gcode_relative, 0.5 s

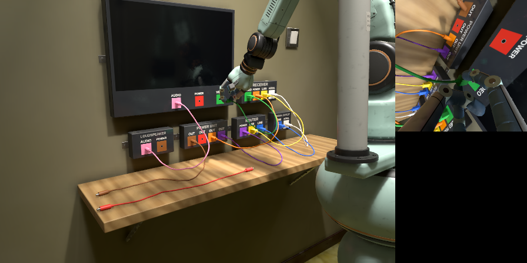R 506 40 1043, 66 0 -75, 75 -1 66, 23, tips 0 28 102, 15 2 146, -15 2 146. Base. Camera -368 763 1171, 81 -54 -22, -56 -83 -1

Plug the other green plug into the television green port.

G91 G1 X0.0 Y0.0 Z0.0 A0.0 B0.0 C0.0 S8.5
